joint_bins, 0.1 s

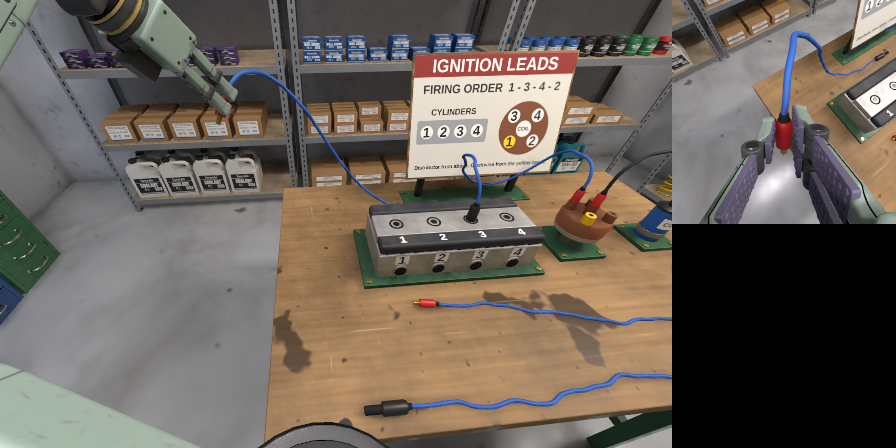R joints -75 108 52 88 63 86 7, 737 130 389, 53 -36 -76, -57 -82 -1, 15. Torso joints 603. Base. Head -6 42. Camera 239 -9 540, 74 -8 -66, -11 -99 0

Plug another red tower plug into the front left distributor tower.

120 129 119 134 128 124 120 1 128 128 128 128 128 128
